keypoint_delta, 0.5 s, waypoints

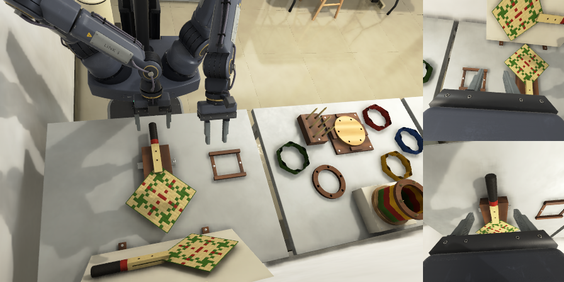R -51 818 445, 7 93 -37, 98 0 20, 90. L 151 716 362, 13 77 -63, -98 0 -20, 44. Base. Camera 942, 17 88 44, 98 -19 0

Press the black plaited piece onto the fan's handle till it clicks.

done
